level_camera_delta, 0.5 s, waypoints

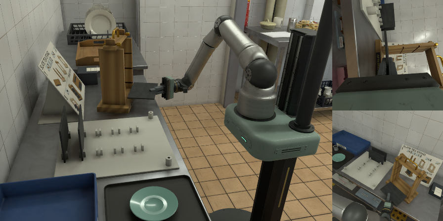R -57 584 1378, -83 0 -56, 0 -100 0, 6. Base. Camera 650, 1 45 89, 100 -2 0

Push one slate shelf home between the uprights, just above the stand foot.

R444499503500500501495 B500500500
